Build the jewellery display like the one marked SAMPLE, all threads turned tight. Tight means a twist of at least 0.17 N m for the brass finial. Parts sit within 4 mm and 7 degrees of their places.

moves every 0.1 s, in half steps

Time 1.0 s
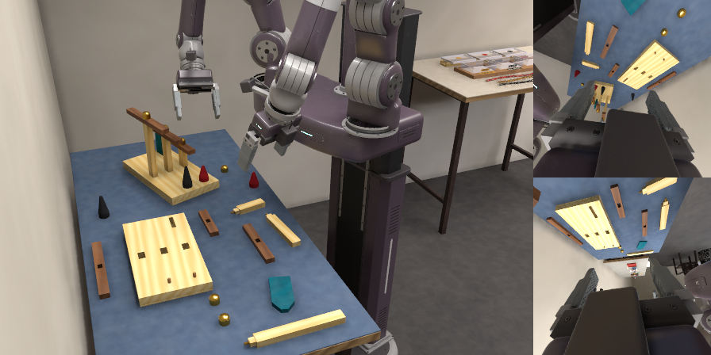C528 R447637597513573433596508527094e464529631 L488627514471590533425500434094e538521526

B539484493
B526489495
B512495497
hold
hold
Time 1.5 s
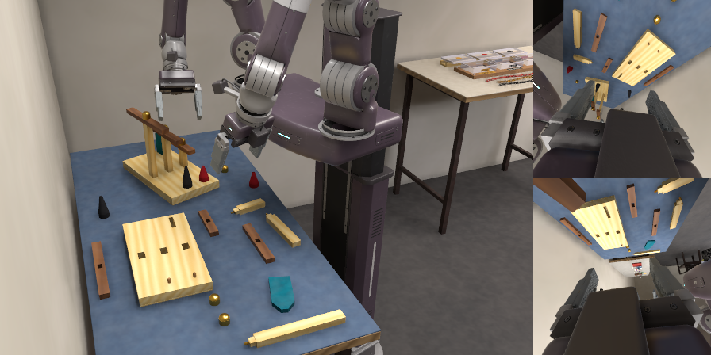C528 R438637596512573433596508526094e452529630 L478626513472590533424500435094e525520523

hold
hold
hold
hold
hold
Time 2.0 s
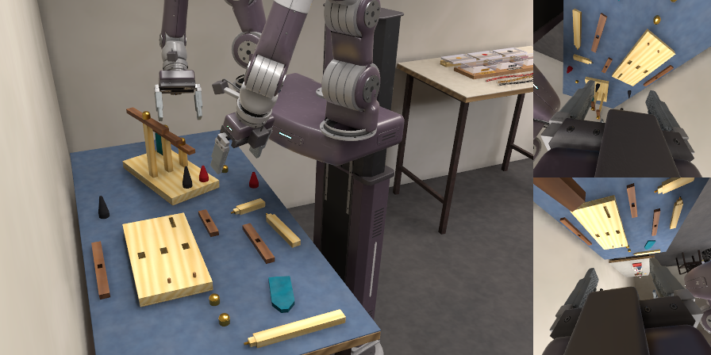C528 R438637596512573433596508526094e452529629 L477627512472590533424500435094e525521523

hold
R504498500
hold
R500502496502500499460 L503498496
R497510488504498500460 L510498484495498498500
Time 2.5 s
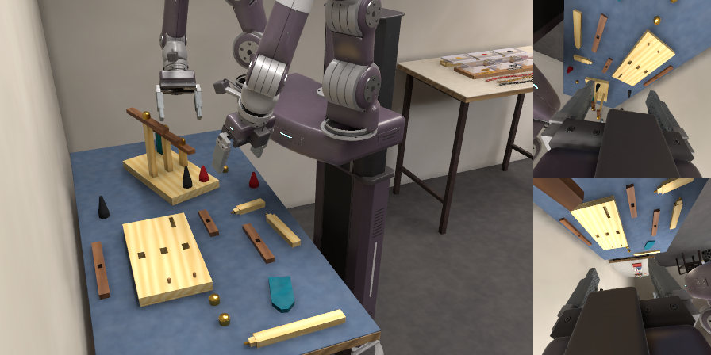C528 R438638595512574434596508526074e452529629 L478626512472590533424500435094e525521523

R493520475508496498460 L520496466489494496500
R487534458514496498489 L533494447482492495500
R477546442522494499500 L545492426477488493500
R467556429525494502500 L556490407472486491500
R458558420526494503500 L562490396467484491500
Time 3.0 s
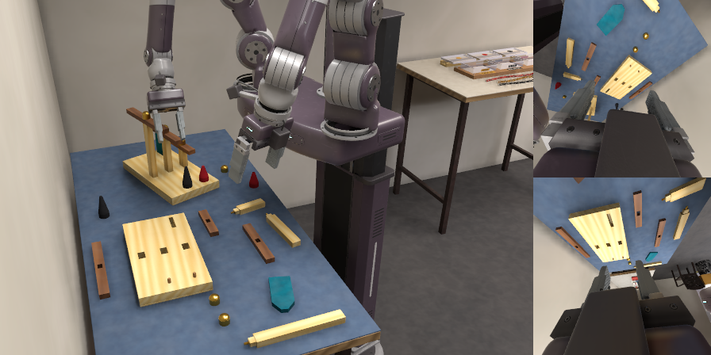C528 R432650581517584448595501532048e443534616 L489625494474596513431491428094e530519524

R450556417523496507500 L563488393464482490500
R443552416520498510500 L564486392464482488500
R440548415517500512500 L565486394464484488500
R438540414513500514500 L562486398466484489500
R434536412510500517500 L559486408469484490500
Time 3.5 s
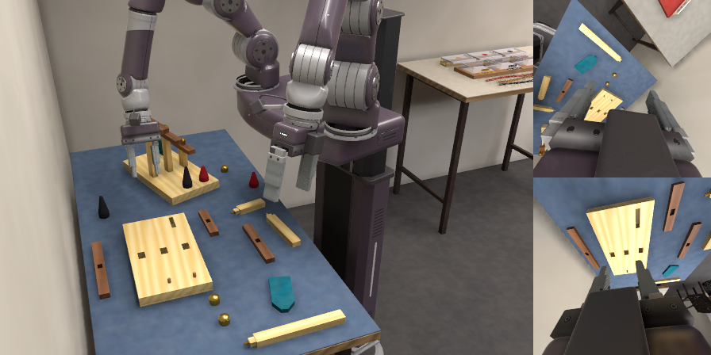C528 R417663559511592463594503535048e435545595 L504621466483596480441474424094e535518524

R433532410508502516500 L547488427474488492500
R435528409503502516500 L533492449481492493500
R434524407501502517500 L521494470489494494500
R434522407499502516500 L511496486
R440526411496502515500
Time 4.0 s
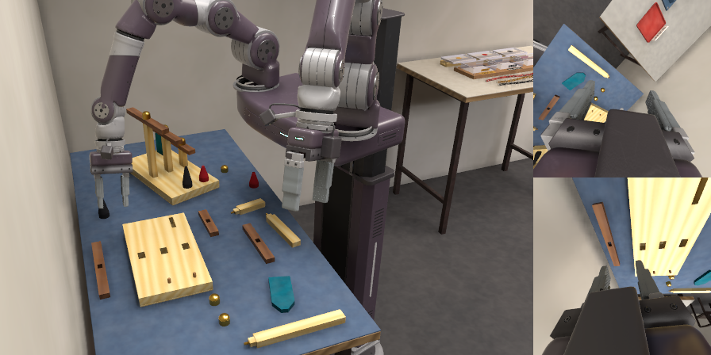C528 R400671535498594466593514534048e432557579 L511620456488594469444468424094e535519522

R451538424495502513500 L503498501498500501500
R462550443496502511500
R475556465497502508500
R487556482
R495544494
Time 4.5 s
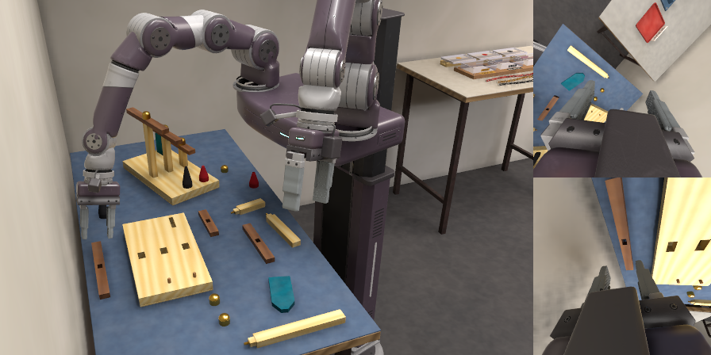C528 R393685524492593465592520533048e429574570 L511620456488594468444467424094e535518522

R497530499
R498516501
R499508503498500501500
hold
hold
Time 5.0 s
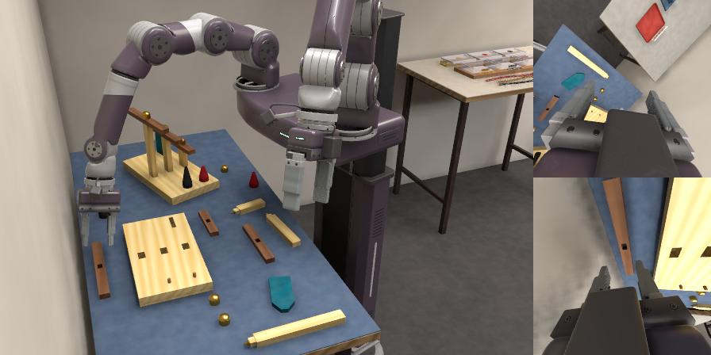C528 R393689524492593465592521533048e428578570 L511620456488594468444467424094e535518522

hold
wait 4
R502498504 L502496504
R503496505 L503496505
hold
hold
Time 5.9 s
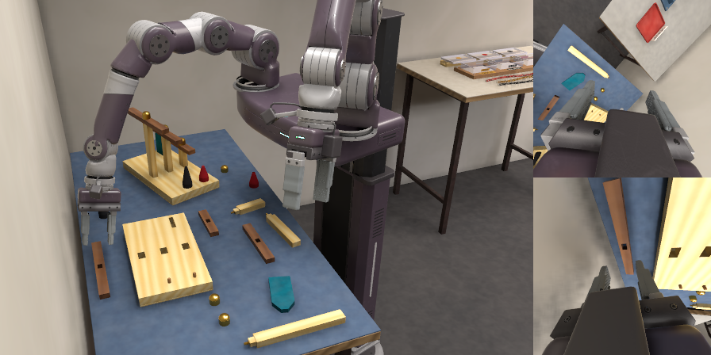C528 R393688524492593465592521533048e428578570 L511620456488594468444467424094e536518522

L501498502
hold
R500506500
R500516500
R498530501
R498542501
R498550501
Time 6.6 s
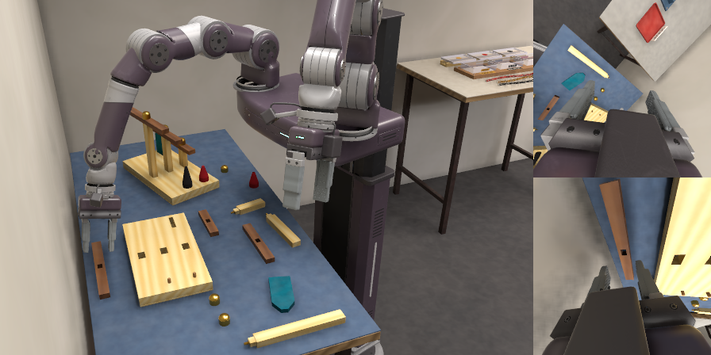C528 R392695524492593465592520533048e428584569 L511620456488594468444467424094e536518522

R498552501499498498500
R498546501
R498534501
R500520500
R501508502
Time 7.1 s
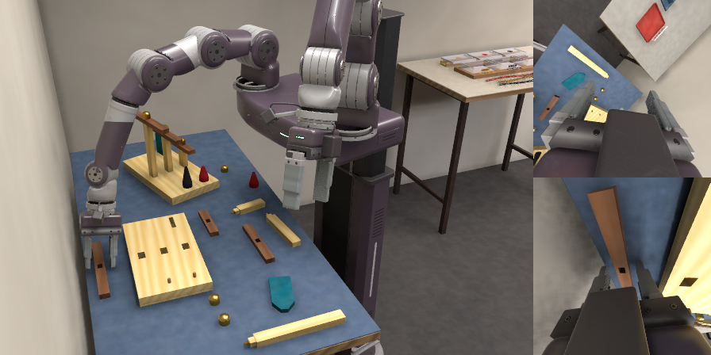C528 R392706523493593464592519533048e427595569 L511620456488594468444467424094e536518522

hold
hold
hold
hold
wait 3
R500500500
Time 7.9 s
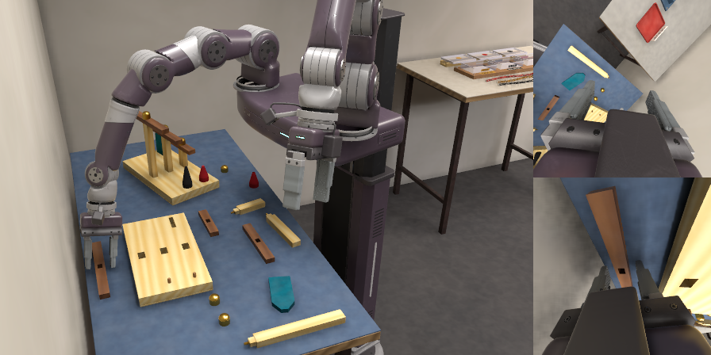C528 R392706523493593464592519533048e427595569 L511620456488594468444467424094e536518522

hold
hold
R500498500499500503500
hold
hold
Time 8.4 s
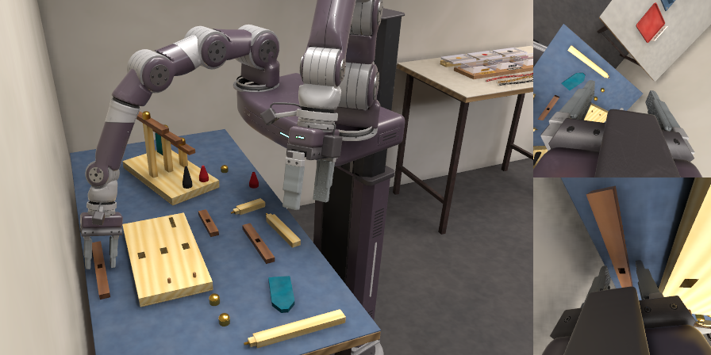C528 R392706523493593464592520533048e427595569 L511620456488594468444467424094e536518522

hold
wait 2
R500498500500500500460
R501498502500500500460
R501498502500500500460
R501498502500500500475
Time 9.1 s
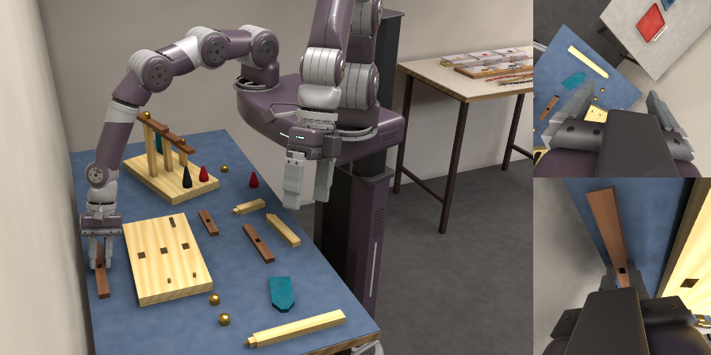C528 R392706523493593465592520533024e427595569 L511620456488594468444467424094e536518522

hold
hold
R501494502
R501486502
R501472506
R501458515500498500500
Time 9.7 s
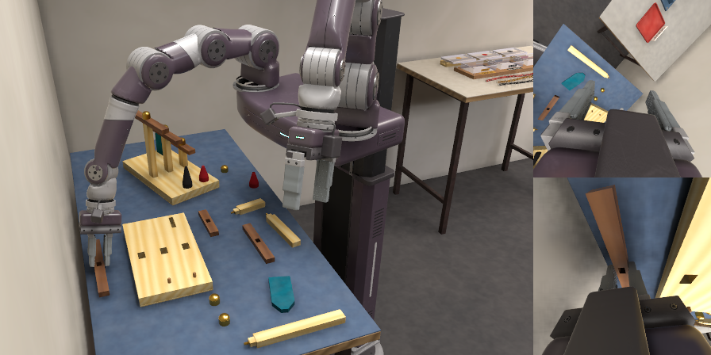C528 R392703524493593465592520533024e427592569 L511620456488594468444467424094e536518522

R496442533500496500500
R494436554503492501500
R490434573503488501500
R492438590504486500500
R489444600504484500500
